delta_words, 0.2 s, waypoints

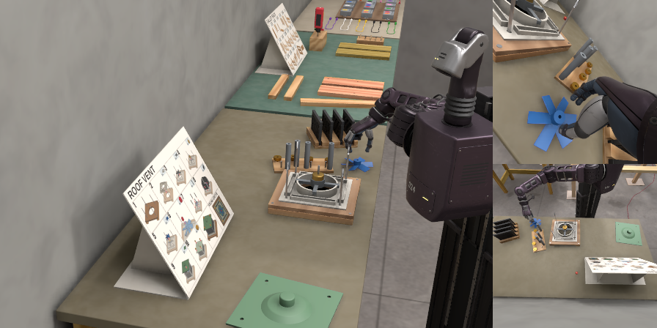R 401 887 2018, -1 100 -1, -100 -1 -2, 46, tips 13 10 105, 20 68 105, 6 68 105, -8 34 55, -18 33 51. Base. Camera 951, 1 43 90, 100 -2 0

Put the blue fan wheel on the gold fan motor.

R right 1 down 22 tipright 1 close 4t500503500i500498500m500498500r500501500l501500500 B500500500
